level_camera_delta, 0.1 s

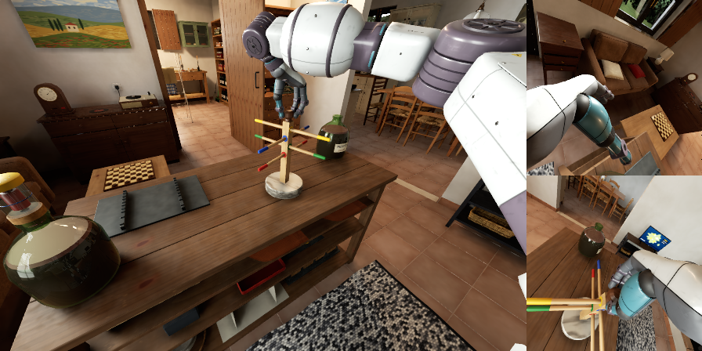R 93 185 706, 0 100 0, 92 1 39, 29, tips 21 32 153, 34 80 154, 9 83 155. L -692 167 110, -2 51 86, 93 -31 21, 119, tips 21 14 152, 30 -130 154, 6 -130 154. Base. Camera 525, 0 55 84, 100 0 0

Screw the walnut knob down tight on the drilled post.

R501501500500500500499t500501500i500501500m501500500 L501499500500500500500i500500500m500500500 B500500500
